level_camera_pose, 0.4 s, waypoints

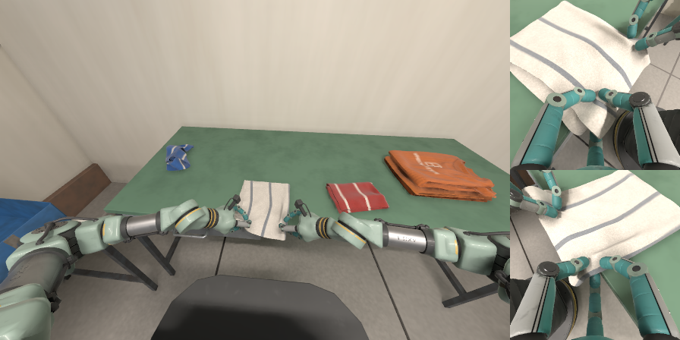R 114 561 349, -57 67 48, 81 38 45, 19, tips 0 -19 145, 15 8 146, -15 8 146. L -35 561 365, 65 67 37, 72 -37 -59, 7, tips 0 14 144, 8 -3 142, -11 -4 142. Base. Head 5 40. Camera 1379, 0 65 76, 100 0 0
R529640337443567548581538545019t500500500i500500500m500500500 L491640341565567537572463441007t500500500i500500500m500500500 B500500500 E500500

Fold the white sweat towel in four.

R529639336443567548581538545022t500529482i465480472m535480470 L490640341565567537572463441005t500482490i479510485m523511485
